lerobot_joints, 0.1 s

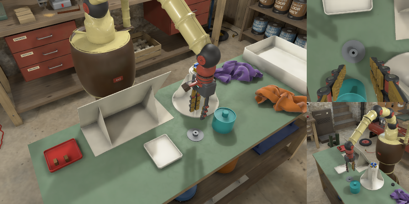R joints -12 41 21 65 0 53 -74, 737 151 925, -1 0 -100, -100 7 1, 48. Torso joints 257. Camera 1241 -362 1637, -63 36 -68, 51 86 -2
{"j1.pos": -11.9, "j2.pos": 41.5, "j3.pos": 20.6, "j4.pos": 65.1, "j5.pos": 0.3, "j6.pos": 53.2, "j7.pos": -74.5, "grip.pos": 36, "t1.pos": 257.4}

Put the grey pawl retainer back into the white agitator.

{"j1.pos": -11.3, "j2.pos": 45.1, "j3.pos": 21.4, "j4.pos": 63.2, "j5.pos": 0.3, "j6.pos": 49.9, "j7.pos": -64.6, "grip.pos": 36, "t1.pos": 257.4}
